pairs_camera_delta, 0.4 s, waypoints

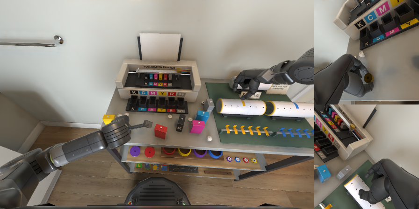R 336 -48 514, 0 62 78, -25 -76 60, 20, tips 15 22 124, 15 71 126, 6 43 74, -10 40 66, -22 39 59. L -138 129 599, 0 63 78, 28 75 -60, 11, tips 15 -29 124, 15 -66 125, 6 -44 73, -10 -40 65, -22 -39 59. Base. Head 0 50. Camera 564, 0 -62 -78

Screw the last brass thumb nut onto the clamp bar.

R: position x=+1 y=+0 z=+0 grip=-1 thumb thumb_x=-1 thumb_y=+0 thumb_z=+0 index index_x=+0 index_y=+0 index_z=-1 middle middle_x=+0 middle_y=+0 middle_z=+0 ring ring_x=+0 ring_y=-1 ring_z=-1 little little_x=+1 little_y=+0 little_z=-1 | L: position x=+1 y=-20 z=-14 rotation rx=+0.5 ry=+0.1 rz=-0.1 grip=-11 thumb thumb_x=+2 thumb_y=-14 thumb_z=-4 index index_x=+2 index_y=+13 index_z=-3 middle middle_x=+0 middle_y=+0 middle_z=-4 ring ring_x=+0 ring_y=+0 ring_z=-4 little little_x=+1 little_y=-1 little_z=-4 | base forward=+0 left=+0 turn_left=+0.0
